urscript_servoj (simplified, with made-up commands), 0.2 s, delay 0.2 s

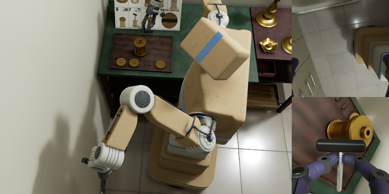R joints 94 76 -110 81 -55 36 50, 388 -437 141, 21 57 -79, 54 61 58, 4, tips 0 -10 145, 0 10 146. L joints 127 -12 105 105 74 33 -93, 344 442 294, 0 0 -100, 0 -100 0, 126, tips 0 75 146, 0 -74 147. Torso joints 588. Base. Camera 141 619 1432, 10 -43 -90, -98 -22 -1
right: servoj([1.6410, 1.3259, -1.9123, 1.4216, -0.9550, 0.6297, 0.8780])
right: rq_move(248)
right: set_thumb([0.000, -0.010, 0.145])
right: set_index([0.000, 0.010, 0.146])
left: servoj([2.2207, -0.2021, 1.8298, 1.8286, 1.2880, 0.5761, -1.6262])
left: rq_move(0)
left: set_thumb([0.000, 0.075, 0.146])
left: set_index([0.000, -0.074, 0.147])
set_torso([0.588])
set_base([0.000, 0.000, 0.0000])

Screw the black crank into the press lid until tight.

right: servoj([1.5702, 1.2599, -1.9061, 1.2302, -0.9153, 0.9895, 1.2024])
right: rq_move(255)
right: set_thumb([0.000, 0.001, 0.140])
right: set_index([0.000, -0.008, 0.138])
left: servoj([2.2177, -0.2024, 1.8304, 1.8309, 1.2863, 0.5724, -1.6285])
set_torso([0.590])
set_base([0.000, 0.000, 0.0003])
